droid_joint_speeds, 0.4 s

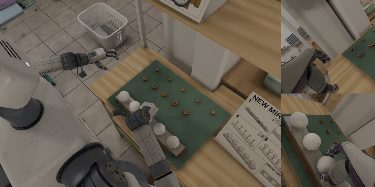R joints 20 25 -66 120 3 -76 44, 372 6 76, 0 0 -100, 88 48 0, 46, tips 16 15 124, 24 76 125, 6 76 125, -10 43 56, -22 42 51. L joints -37 54 7 120 20 -14 30, 437 353 136, 45 -10 -88, -86 20 -47, 71, tips 15 -4 124, 23 -90 125, 6 -90 125, -10 -40 66, -21 -39 60. Torso joints 871. Base. Camera 135 -373 1022, 27 45 -85, 74 -67 -12

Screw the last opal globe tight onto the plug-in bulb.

[-0.22, -0.28, 0.09, -0.06, -0.54, -0.46, 0.51, 0.69, 0.003, 0.038, -0.016, -0.002, -0.020, -0.005, 0.000, -0.021, -0.005, 0.000, 0.000, 0.000, 0.000, 0.000, 0.000, 0.01, 0.00, 0.00, 0.00, 0.00, 0.00, 0.00, 0.26, 0.000, 0.000, 0.000, 0.000, 0.000, 0.000, 0.000, 0.000, 0.000, 0.000, 0.000, 0.000, 0.000, 0.000, 0.000, 0.000, 0.000, 0.000, 0.000]
